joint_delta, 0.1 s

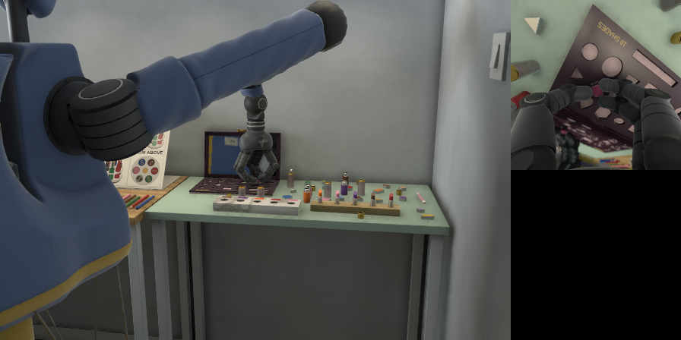R joints 113 26 -119 98 -69 17 20, 798 -118 26, 0 0 -100, -76 65 0, 9, tips 0 -17 159, 15 14 160, -15 15 160. Torso joints 489. Base. Camera -599 -966 459, 83 51 -24, 52 -86 -1

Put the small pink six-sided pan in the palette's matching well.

R498499501499501499501491t500503499i500497498m500497498 B500500500
